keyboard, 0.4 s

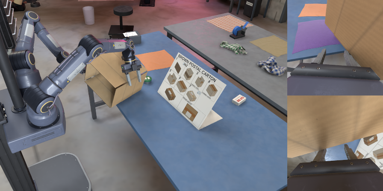R -46 909 1312, 21 93 -31, 83 0 56, 60. L -336 982 1536, 76 61 21, 24 4 -97, 60. Base. Camera 1083, 0 61 79, 100 -1 0

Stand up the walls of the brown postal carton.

L> a13 r3 s42 q13 l2 x4
